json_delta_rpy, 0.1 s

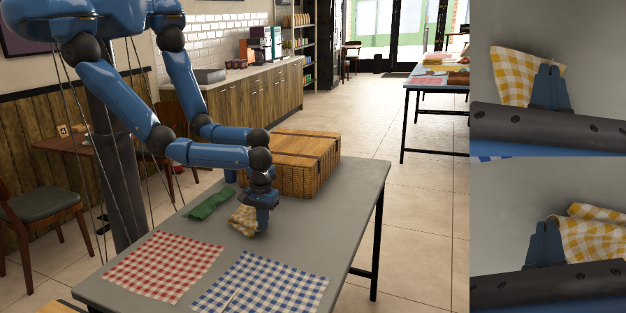R 606 -89 851, 0 0 -100, -100 1 0, 2. L 525 75 857, 1 0 -100, 100 -1 1, 2. Base. Camera 1058 -974 1451, -49 80 -34, 87 49 -7

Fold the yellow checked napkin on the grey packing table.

{"right": {"grip": 0.00}, "left": {"grip": 0.06}}
